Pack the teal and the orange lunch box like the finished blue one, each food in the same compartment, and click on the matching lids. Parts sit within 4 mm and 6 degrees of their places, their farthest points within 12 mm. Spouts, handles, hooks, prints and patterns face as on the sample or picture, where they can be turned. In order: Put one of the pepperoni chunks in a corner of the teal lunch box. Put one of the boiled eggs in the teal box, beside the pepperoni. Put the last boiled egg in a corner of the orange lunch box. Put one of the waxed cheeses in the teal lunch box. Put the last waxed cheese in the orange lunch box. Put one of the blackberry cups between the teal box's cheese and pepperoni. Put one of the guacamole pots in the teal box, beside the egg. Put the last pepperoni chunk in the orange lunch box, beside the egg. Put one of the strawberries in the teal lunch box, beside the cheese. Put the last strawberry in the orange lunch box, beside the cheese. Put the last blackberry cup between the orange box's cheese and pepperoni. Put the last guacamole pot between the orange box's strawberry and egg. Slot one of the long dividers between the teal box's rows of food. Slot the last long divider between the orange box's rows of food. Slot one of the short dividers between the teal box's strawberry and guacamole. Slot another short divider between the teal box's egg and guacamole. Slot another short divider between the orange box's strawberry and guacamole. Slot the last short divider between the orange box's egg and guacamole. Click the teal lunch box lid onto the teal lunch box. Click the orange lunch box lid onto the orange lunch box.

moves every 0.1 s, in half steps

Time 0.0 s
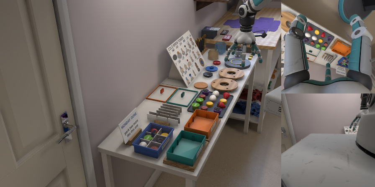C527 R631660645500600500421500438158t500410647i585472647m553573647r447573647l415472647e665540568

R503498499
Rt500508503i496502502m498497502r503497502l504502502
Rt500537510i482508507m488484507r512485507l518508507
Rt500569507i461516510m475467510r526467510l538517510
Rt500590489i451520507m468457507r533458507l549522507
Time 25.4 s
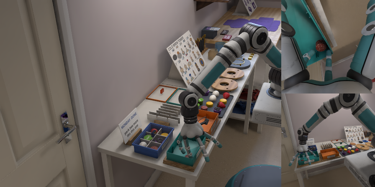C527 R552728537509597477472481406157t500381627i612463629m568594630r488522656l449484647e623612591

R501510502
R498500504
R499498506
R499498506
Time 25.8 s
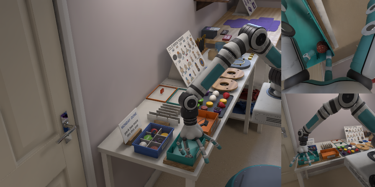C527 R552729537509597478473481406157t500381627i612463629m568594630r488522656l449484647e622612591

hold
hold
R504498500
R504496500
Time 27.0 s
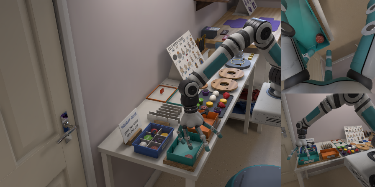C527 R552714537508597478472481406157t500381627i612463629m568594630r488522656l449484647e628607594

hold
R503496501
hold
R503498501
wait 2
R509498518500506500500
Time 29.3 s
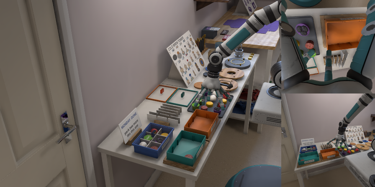C527 R586715631486598490401485493157t500381627i612463629m568594630r488522656l449484647e671587621

R545502619499546506500
R544500621498544504500
R544500621498544504500
R544502621498544504500
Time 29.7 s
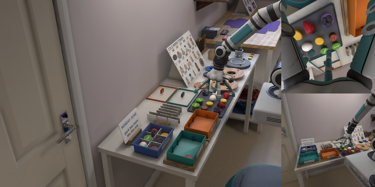C527 R595716657479597493406481527157t500381627i612463629m568594630r488522656l449484647e674587622

R544504621498540504500
R541510616498536504500
R535518603498532504500
R523526566499522503500
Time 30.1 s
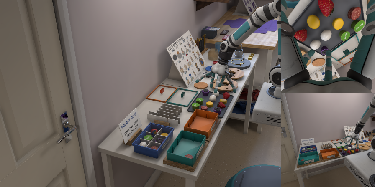C527 R604718682474596496418480553157t500381627i612463629m568594630r488522656l449484647e670588629

R509528530501510502500
R503520508
R499508503
hold
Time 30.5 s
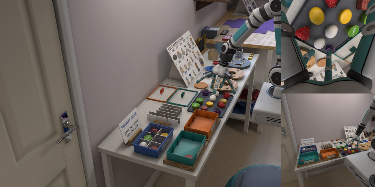C527 R605723685473596498420479557157t500381627i612463629m568594630r488522656l449484647e667588633

R500500500
hold
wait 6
Rl493497500
hold
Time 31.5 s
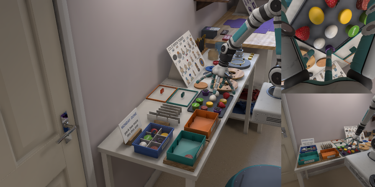C527 R605723685473596498420479557157t500381627i612463629m568594630r488522656l446483647e667588633

hold
Rl497499500
hold
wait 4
R498512497500502500500
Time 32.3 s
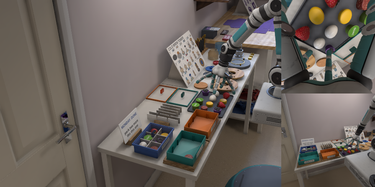C527 R605723685473596498420479557157t500381627i612463629m568594630r488522656l442481647e667588633

R497526495
R500536496498502501500
R501538497
R502532499
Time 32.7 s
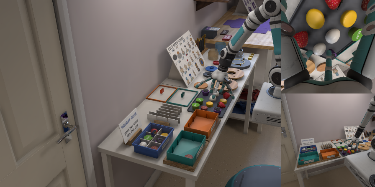C527 R605731684473596498421479558157t500381627i612463629m568594630r488522656l442481647e662590638

R503522501
R503512501
hold
hold
hold
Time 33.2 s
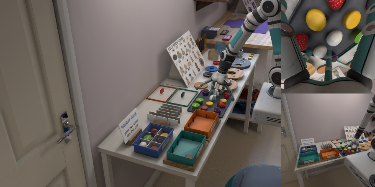C527 R605734684473596498421479558157t500381627i612463629m568594630r488522656l442481647e660591640

Rl509503500
hold
hold
hold
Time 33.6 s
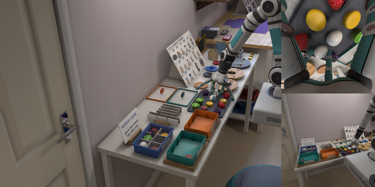C527 R605734684473596498421479558157t500381627i612463629m568594630r488522656l449483647e660591640

Rl505502499
Rl507503499
Rl508504498
hold
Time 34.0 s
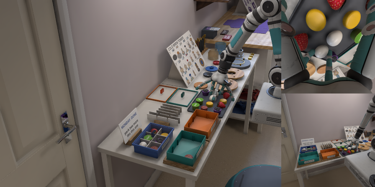C527 R605734684473596498421479558157t500381627i612463629m568594630r490523655l453484646e660591640

hold
R500482500l502503500
R500462500
R498434494
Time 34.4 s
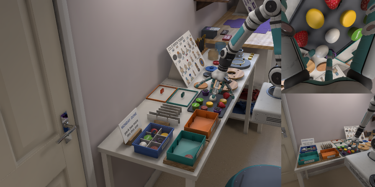C527 R605728684473596498421479558157t500381627i612463629m568594630r490524655l453485646e663590637

R492416479
R475436445
R456472412499502498500
R446492397
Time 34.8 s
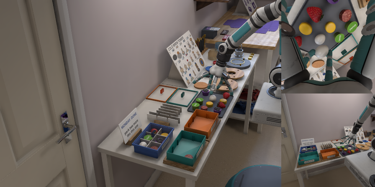C527 R597717670474596498422480559157t500381627i612463629m568594630r490524655l453485646e671587625

R444498393
R446498392
R447500391498502501500
R446500392
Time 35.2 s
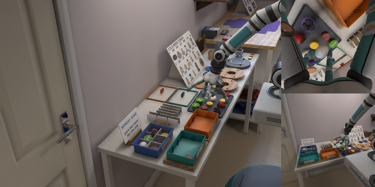C527 R585717646474597499422480560157t500381627i612463629m568594630r490524655l453485646e672587622

R446500392
R446500392498502501500
R444498393
R445498395
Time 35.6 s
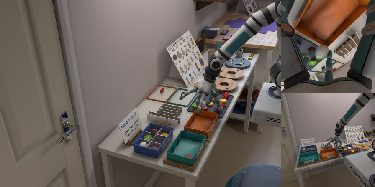C527 R573717622474597500423480561157t500381627i612463629m568594630r490524655l453485646e666588621

R447500394498500501500
R446500392498502501500
R446500392
R446500392
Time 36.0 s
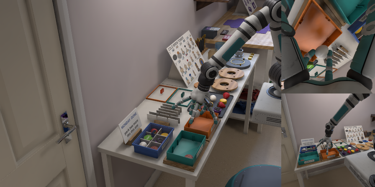C527 R560717599474597500424479562157t500381627i612463629m568594630r490524655l453485646e655590616

R447500394498500501500
R447498394498502501500
R447498394
R447498394
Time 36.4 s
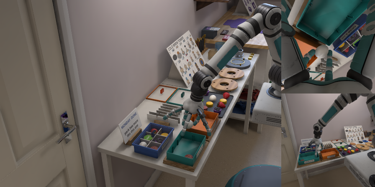C527 R548717575474597500425480563157t500381627i612463629m568594630r490524655l453485646e643595607

R447498394498500501500
R447498394498502501500
R448498396
R449498402
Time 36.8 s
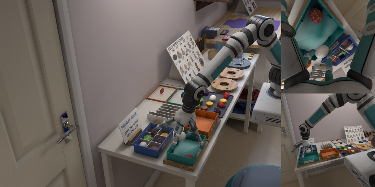C527 R536717551474597500426480564157t500381627i612463629m568594630r490524655l453485646e631604595

R456498412
R470502438
R485506465
R494504487
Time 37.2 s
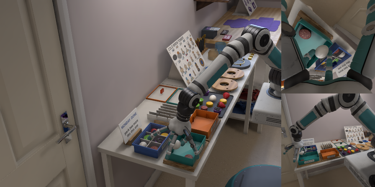C527 R529718539474597500425480564157t500381627i612463629m568594630r490524655l453485646e624612587

R499500498
R503500501
hold
hold
hold
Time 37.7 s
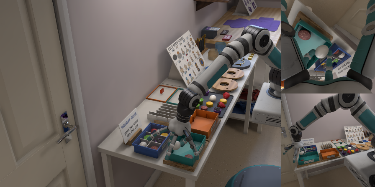C527 R529719539474596500425480563157t500381627i612463629m568594630r490524655l453485646e624613587

hold
hold
R504496502
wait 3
R503516501501502502500
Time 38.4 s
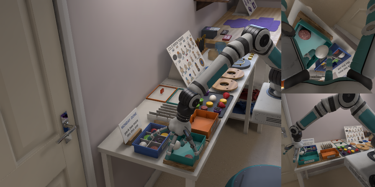C527 R530718539474596500425480563157t500381627i612463629m568594630r490524655l453485646e624613587

R504534500499504503500
R504546500
R502548499
R500538500
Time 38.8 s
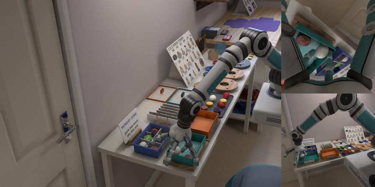C527 R530728538473596500427479565157t500381627i612463629m568594630r490524655l453485646e622616585

R498522501
hold
R501500502
hold
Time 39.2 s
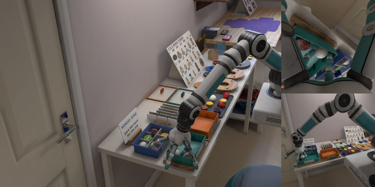C527 R529732538472596500427479565157t500381627i612463629m568594630r490524655l453485646e620617585

hold
Rl488496500
Rl487496501
Rl487496500
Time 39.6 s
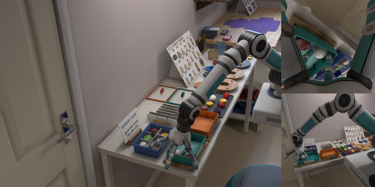C527 R529732538472596500427479565157t500381627i612463629m568594630r488522656l443482647e620617585

Rl494498500
Rl500500499
Rl502500500
R503498501
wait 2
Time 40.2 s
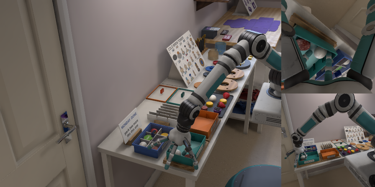C527 R529732538472596500427479565157t500381627i612463629m568594630r488522656l441481647e620618585

R503486501
R503470501
R508446502498498497500
R519430504493494493500
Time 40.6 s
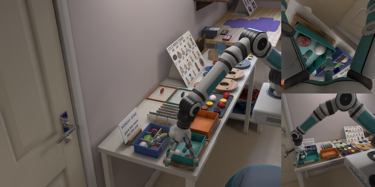C527 R530726538474596499426480565157t500381627i612463629m568594630r488522656l441481647e622615586

R547446510480484484500
R571478514472478478500
R559500510477482482500
R537510505487492491500
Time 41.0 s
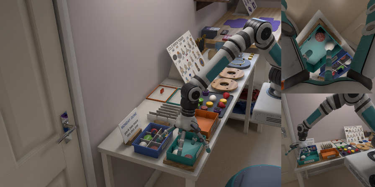C527 R541719540487597481417500556157t500381627i612463629m568594630r488522656l441481647e628607594

R518512503495498496500
R507506503
hold
hold
